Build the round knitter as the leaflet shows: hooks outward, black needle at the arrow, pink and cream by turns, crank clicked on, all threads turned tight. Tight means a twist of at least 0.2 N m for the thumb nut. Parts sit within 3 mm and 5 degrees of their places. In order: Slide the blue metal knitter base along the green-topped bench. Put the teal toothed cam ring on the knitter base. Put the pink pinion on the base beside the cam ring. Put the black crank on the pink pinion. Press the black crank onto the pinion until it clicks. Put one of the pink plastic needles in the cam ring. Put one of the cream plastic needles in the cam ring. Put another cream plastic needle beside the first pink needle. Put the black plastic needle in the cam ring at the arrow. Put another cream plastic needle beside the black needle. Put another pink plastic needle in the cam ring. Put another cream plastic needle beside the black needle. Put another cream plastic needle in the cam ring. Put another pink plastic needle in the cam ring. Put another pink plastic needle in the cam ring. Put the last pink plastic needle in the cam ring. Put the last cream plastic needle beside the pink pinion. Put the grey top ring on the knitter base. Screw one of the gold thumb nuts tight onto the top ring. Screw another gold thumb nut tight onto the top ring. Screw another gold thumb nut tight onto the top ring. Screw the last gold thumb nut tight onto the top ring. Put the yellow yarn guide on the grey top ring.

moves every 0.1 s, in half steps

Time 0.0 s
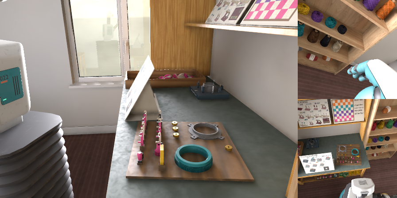C521 R446560263500600500596500471096t515488623i521606624m504606625r487607622l472604602e368561300

R498496502
R498504502
R500518502e496516496
R500534504e492530494
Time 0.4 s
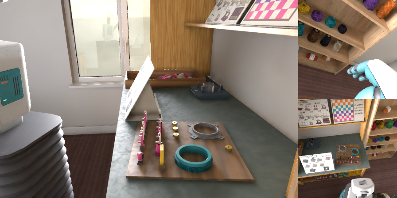C521 R446562263500600500596500471096t515488623i521606624m504606625r487607622l472604602e367561300

R500542504e492536492
R498526502e486520494
R496502502
hold
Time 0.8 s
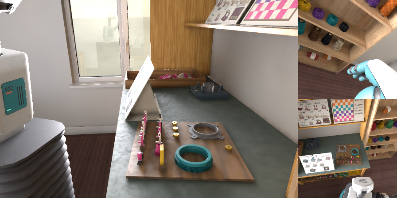C521 R446567263500600500596500471096t515488623i521606624m504606625r487607622l472604602e365567298

hold
hold
hold
hold
